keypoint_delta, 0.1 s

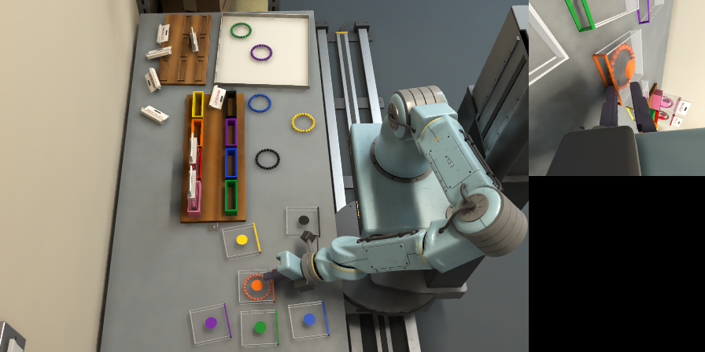R 26 1264 512, -82 57 -2, -57 -82 -1, 18. Base. Camera 1281, 0 85 53, 100 0 0

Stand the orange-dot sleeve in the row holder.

R500501500490485500510514500 B500500500
